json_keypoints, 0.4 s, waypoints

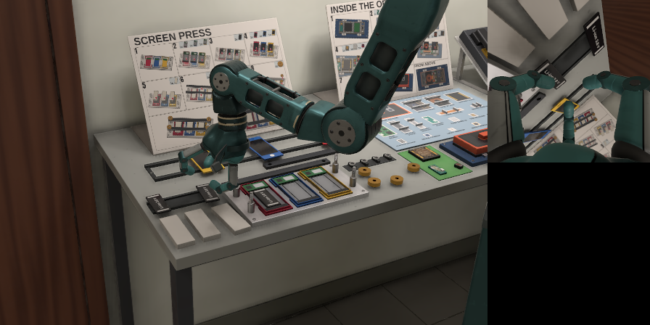R 516 -35 917, 54 -5 -84, 82 -23 53, 47, tips 0 -32 136, 28 16 136, -27 16 137. Base. Camera -89 1045 1596, 38 -80 -46, -90 -43 1
{"arm": {"points": [451.2, -29.9, 1017.9, 488.2, -27.7, 898.9, 543.0, -43.2, 934.7], "thumb": [0.0, -32.2, 136.3], "index": [27.8, 16.1, 136.0], "middle": [-27.4, 15.8, 136.8]}, "base": [0.0, 0.0, 0.000]}

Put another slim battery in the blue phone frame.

{"arm": {"points": [498.2, -16.7, 1024.5, 521.0, -31.0, 902.8, 577.3, -5.0, 928.8], "thumb": [0.0, -31.8, 136.2], "index": [26.9, 15.7, 136.1], "middle": [-27.6, 15.3, 136.9]}, "base": [-0.1, 0.0, 0.000]}
